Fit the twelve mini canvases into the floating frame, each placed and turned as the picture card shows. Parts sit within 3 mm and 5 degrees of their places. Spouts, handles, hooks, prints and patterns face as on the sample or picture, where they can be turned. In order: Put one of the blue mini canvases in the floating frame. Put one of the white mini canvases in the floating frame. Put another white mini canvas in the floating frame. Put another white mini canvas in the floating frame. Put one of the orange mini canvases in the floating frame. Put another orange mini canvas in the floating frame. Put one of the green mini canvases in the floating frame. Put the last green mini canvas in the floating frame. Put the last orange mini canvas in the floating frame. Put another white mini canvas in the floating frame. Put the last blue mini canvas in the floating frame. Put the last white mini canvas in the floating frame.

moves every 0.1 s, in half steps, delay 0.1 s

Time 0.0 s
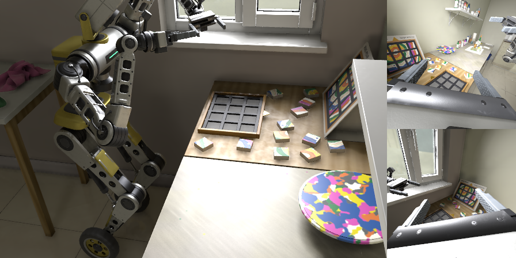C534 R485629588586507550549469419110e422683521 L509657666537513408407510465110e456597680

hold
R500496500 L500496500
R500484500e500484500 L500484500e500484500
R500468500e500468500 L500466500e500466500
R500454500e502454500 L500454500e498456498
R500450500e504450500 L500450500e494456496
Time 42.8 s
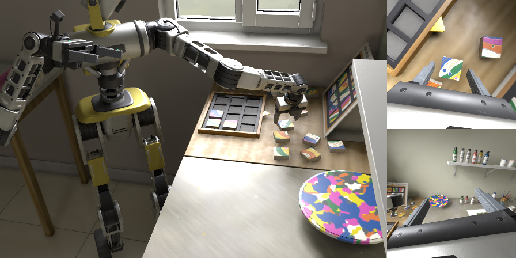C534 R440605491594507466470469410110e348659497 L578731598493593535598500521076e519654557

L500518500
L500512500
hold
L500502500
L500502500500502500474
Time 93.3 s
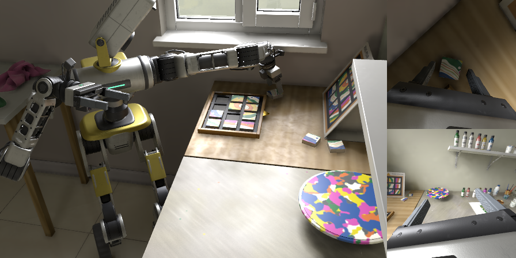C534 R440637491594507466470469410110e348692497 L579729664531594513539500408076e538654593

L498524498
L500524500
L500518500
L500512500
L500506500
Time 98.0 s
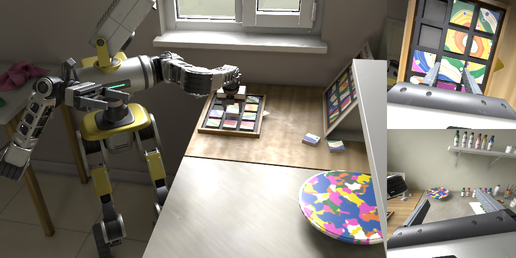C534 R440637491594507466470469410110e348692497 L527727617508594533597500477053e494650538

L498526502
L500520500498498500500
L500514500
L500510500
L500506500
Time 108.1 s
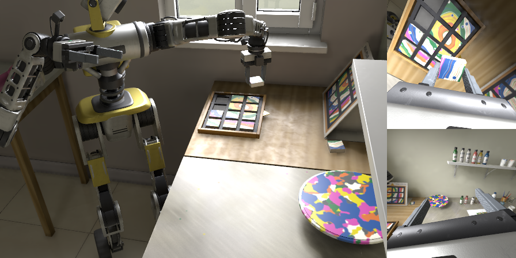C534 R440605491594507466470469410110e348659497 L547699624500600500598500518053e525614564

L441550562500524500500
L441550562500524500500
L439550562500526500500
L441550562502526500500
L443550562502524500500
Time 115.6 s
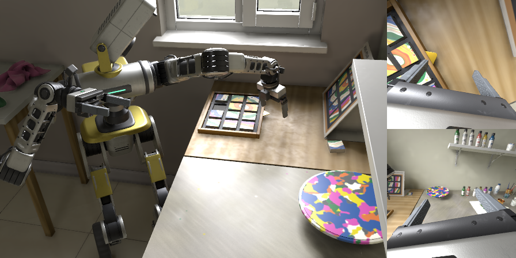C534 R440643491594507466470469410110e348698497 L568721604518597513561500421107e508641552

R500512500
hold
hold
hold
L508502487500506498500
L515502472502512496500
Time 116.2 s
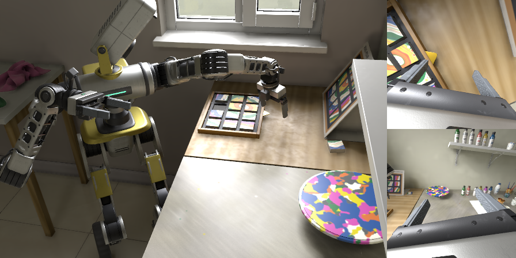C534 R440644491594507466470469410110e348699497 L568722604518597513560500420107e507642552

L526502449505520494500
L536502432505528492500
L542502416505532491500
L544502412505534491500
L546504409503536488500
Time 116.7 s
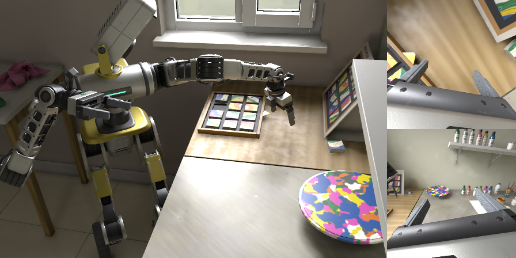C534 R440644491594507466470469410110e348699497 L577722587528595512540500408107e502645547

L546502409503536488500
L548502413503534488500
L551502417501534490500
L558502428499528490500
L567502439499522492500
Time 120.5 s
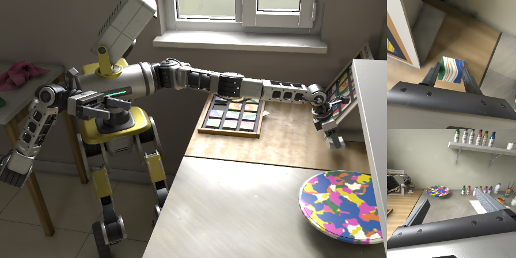C534 R440645491594507466470469410110e348699497 L613724554544590498497500400053e518662553

L412486510500506500500e430436458
L411494520502510500500e436434475
L420498529502516502500e453436493
L429500538500522502500
L442500548500528502500
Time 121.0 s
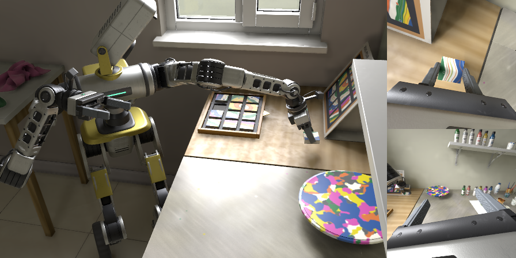C534 R440644491594507466470469410110e348699496 L591722560544590493485500401053e503644548

L452500555500534500500
L457498562500538500500
L457498562502540500500
L459498562502540500500
L459500562502540502500
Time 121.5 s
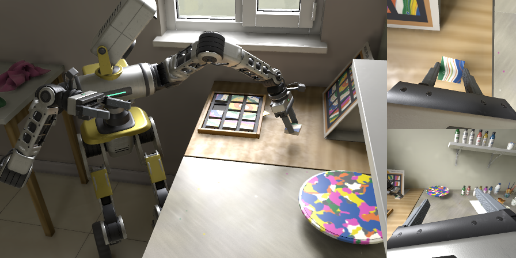C534 R440645491594507466470469410110e348699497 L579722576539590479452500412053e506629562

L459500564500540502500
L459498562500540500500
L464498556500538500500
L468500551500532500500
L476500538500524500500
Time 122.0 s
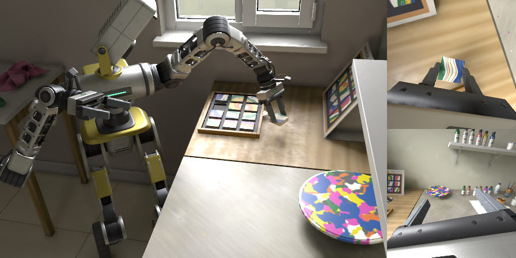C534 R440645491594507466470469410110e348699497 L569721592529590467425500434053e512623577

L483500522500516500500
L493500511
hold
hold
hold
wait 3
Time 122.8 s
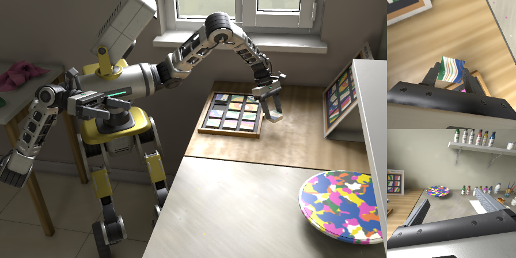C534 R440644491594507466470469410110e348699497 L567721595527590465421499439053e513622580

L502498500
hold
L500500500
hold
L500500498
L500500496 B500500501
R502500500 B500500502
R504500500 L500500498500502500500 B500500504
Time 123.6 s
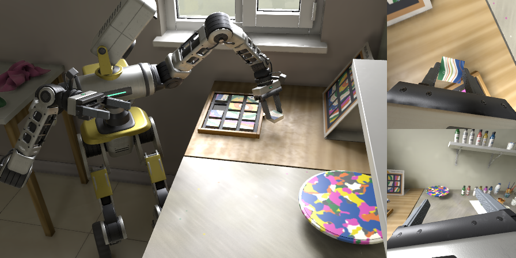C534 R440645491594507466470469410110e348699496 L567721595527590465421500439053e512622580

R504500502500498500500 L499500494 B500500506
R506500503 L499500492500502500500 B500500508
R506500501500498500500 L499500488 B500500509
R506500501 L500500484500502500500 B500500510
R504500503 L501500480500504500500 B500500512
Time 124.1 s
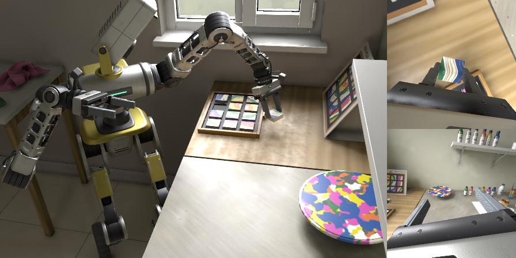C534 R444645492595507470474469409110e353699494 L567721597527590465422500438053e512622582

R504500503500498500500 L501500478500504500500 B500500513
R506500503 L500500476500504500500 B500500515
R506500501 L499500471500506500500 B500500516
L499500469500506500500 B500500517
R504500501500498500500 L500498465500506500500 B500500518
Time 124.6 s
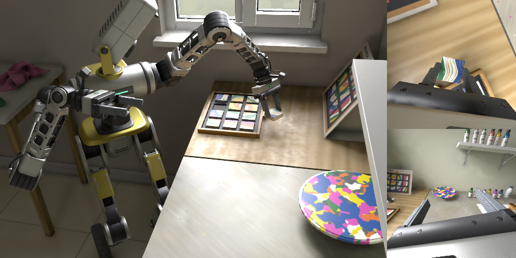C534 R451645495597507476480469407110e360699491 L567721599527590466422500437053e511623584

R504500501 L501498465500506500500 B500500519
R503500503 L500500463500508500500 B500500520
R503500503 L499500459500508500500 B500500522
R503500503 L500500457500508500500 B500500523
R504500501500498500500 L502500455500508500500 B500500523
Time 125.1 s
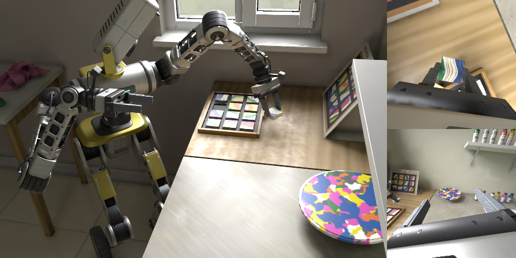C534 R460645499599507485488469406110e369699488 L567721601528590466423500436053e510623587

L499500452500508500500 B500500523
L499500449500510500500 B500500523
L502500450500510500500e488498486 B500500524
R501500503 L501500449498508499500e488498485 B500500524
L500498449498508499500e488500481 B500500525
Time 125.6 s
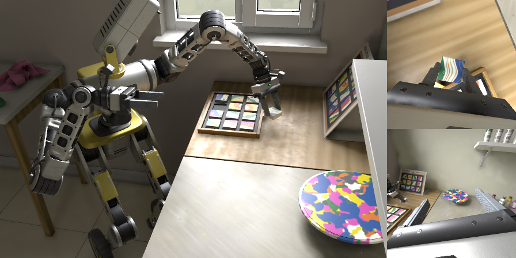C534 R469645504600507494497469405110e379699484 L567721601528590466423500436053e507623590

L501500449500510500500 B500500525
L502500449500510500500 B500500524
L501500448500510500500 B500500524
L500500447500510500500 B500500524
L500500449500510500500 B500500523
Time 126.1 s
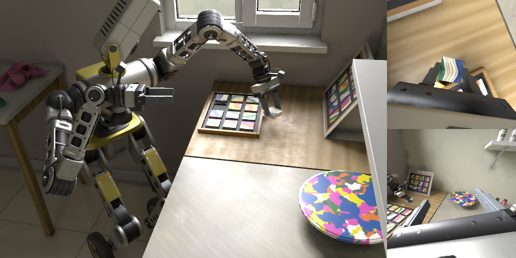C534 R477645510600507504506469405110e390699482 L567721602528590466424500436053e505624593

L501500449500510500500 B500500523
R499500497 L502498449500508500500 B500500522
L500500450500508500500 B500500521
R497500498 L500500452500508500500 B500500520
L501500454498510499500 B500500520
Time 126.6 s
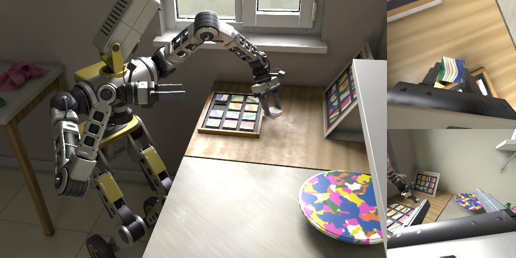C534 R484645516599507512514469406110e399699481 L567721601528590467423500436053e502626594

R498500499500502500500 L501500456498508499500 B500500519
R499500497 L499500460500508500500 B500500518
R498500496 L500500460500508500500 B500500516
R496500495 L499500461500508500500 B500500515
R495500497500502500500 L500498464500506500500 B500500513
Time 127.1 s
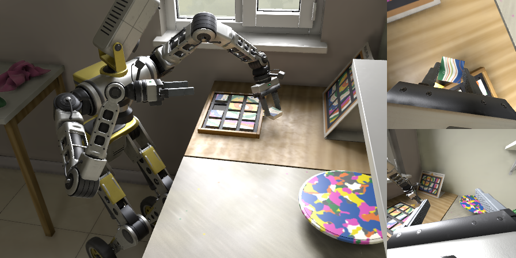C534 R489645521598507518519469407110e406699480 L567721600528590466423500437053e500627595

R497500498 L500498468500506500500 B500500512
R498500496 L501500471500506500500 B500500511
R498500496 L500502473500504500500 B500500509
R496500495500502500500 L501500476500504500500 B500500507
R495498496 L500500480500504500500 B500500506
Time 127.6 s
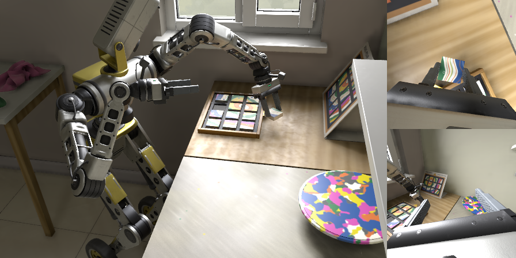C534 R491645523598507521522469408110e409699480 L567721599528590466422500437053e499628595

R495500496 L499500484 B500500505
R495500496500502500500 L500500487500502500500
R495500496 L501498488500502500500
R495500496 L500500490
R498500496 L499500494
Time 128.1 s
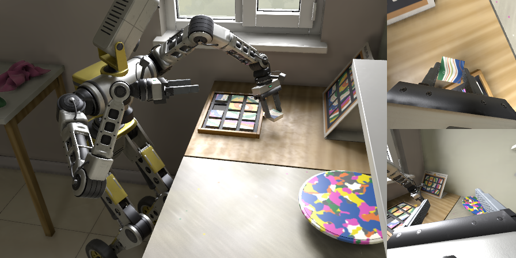C534 R491644523598507520521469408110e409699479 L567721597527590466421500438053e498629594

hold
hold
hold
L500500500 E492497
E471489
E448480
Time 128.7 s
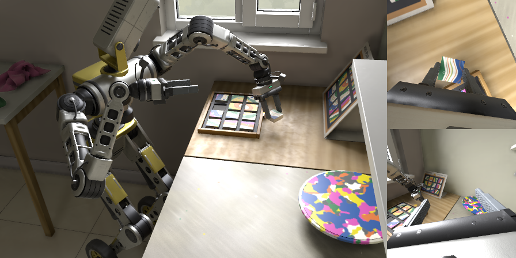C534 R491644522598507520521469408110e409699479 L567721596527590466421500438053e498629594

E438476
E450481
hold
hold
hold
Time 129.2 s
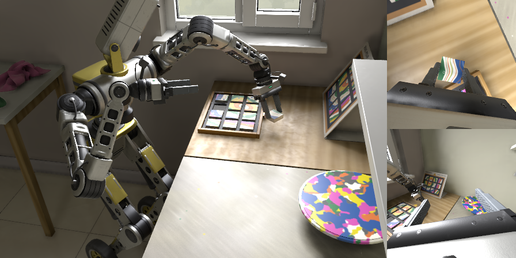C534 R491644523598507520521469408110e409699479 L567721596527590466421500438053e498629594

hold
hold
hold
L488500508500506500500e498502495
L475500520500512500500e497502492
L457500532500520500500e497492507
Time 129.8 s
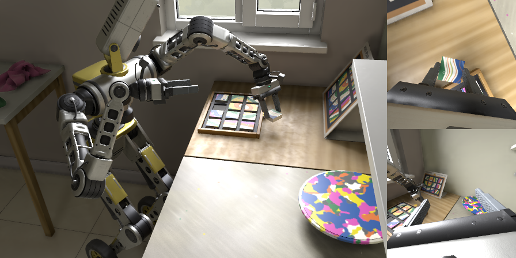C534 R491644523598507520522469408110e409699479 L564721598526590464419500442053e497629593

L441502545500528500500
L430502556500534500500
L424502560499538502500
L422502559499538502500
L422502559502538501500
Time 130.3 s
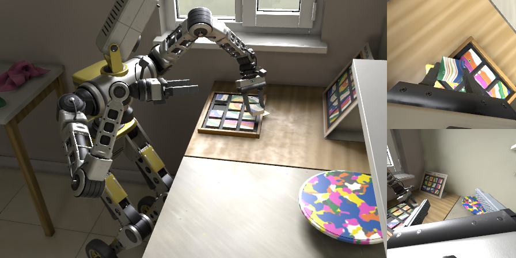C534 R491644523598507520522469408110e409699479 L545722612514590458405500469053e497623603

L422500559502538501500
L422500559500538500500e502476555
L423504562500538500500e501478561
L424506560502538501500e503486551
L430510556501536503500
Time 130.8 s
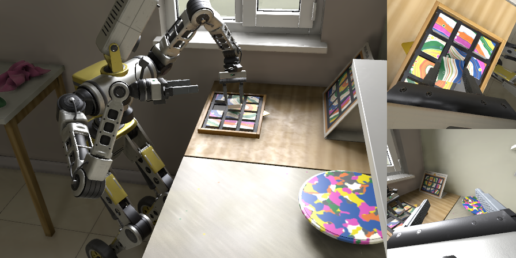C534 R491645523598507520522469408110e409699479 L524722628499590456400501504053e498617616

L439512549502530501500
L454516538502522501500
L469514522500514500500e502494544
L487510512500508500500e498492538
Le498496516
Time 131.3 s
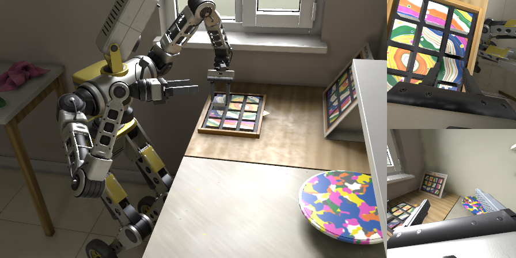C534 R490644523598507520522469408110e409699479 L513726637490590457403501523053e499616627

L500500500
hold
L500502500
L500514500e507504514
L500526500e512508529
L500526500e511508532
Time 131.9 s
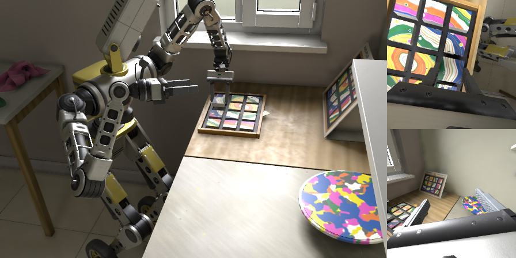C534 R490644522598507520521469408110e409699479 L513728637490590457403500523053e500617630

L500520500e507506526
L502514501e505506519
L502510501e504504512
L500506500e503502508
L500502500500500500510e501500503
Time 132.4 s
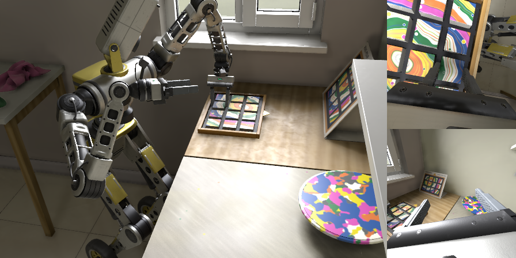C534 R491645523598507520522469408110e409699479 L513733637490590457403500523053e502618635

L500500500500500500507
hold
L500500500
hold
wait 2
L500484500
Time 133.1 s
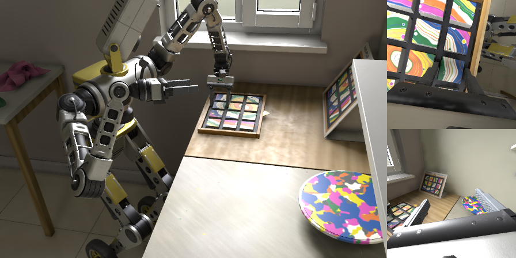C534 R491644523598507520521469408110e409699479 L513733637490590457403500523060e502618635

L500468500
L498460499
L500456500500500500530
L500438500
L500420500
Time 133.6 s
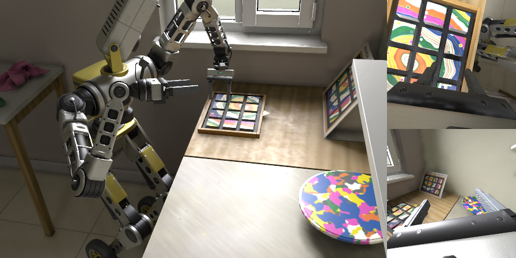C534 R491645523598507520521469408110e409699479 L513721637490590457403500523090e493612628

L501414498
L501416498499500502500
L500432500
L499452502
L500476500
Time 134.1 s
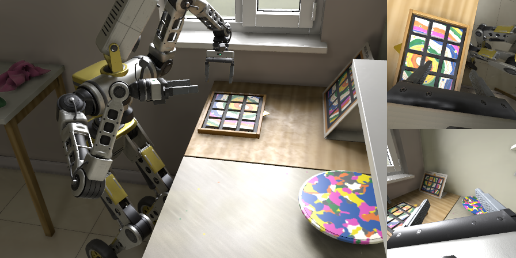C534 R490644523598507520521469408110e409699479 L513701637490590457403500523090e480606620

L500492500
hold
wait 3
L501502498
hold
hold
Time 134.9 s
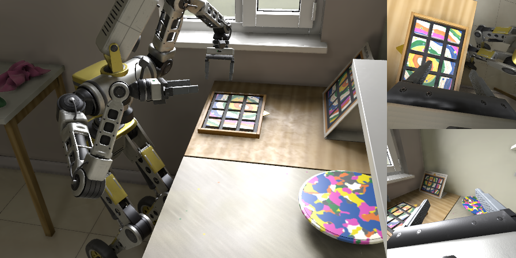C534 R491644523598507520521469408110e409699479 L513700637490590457403500523090e480606620

hold
hold
hold
hold
hold
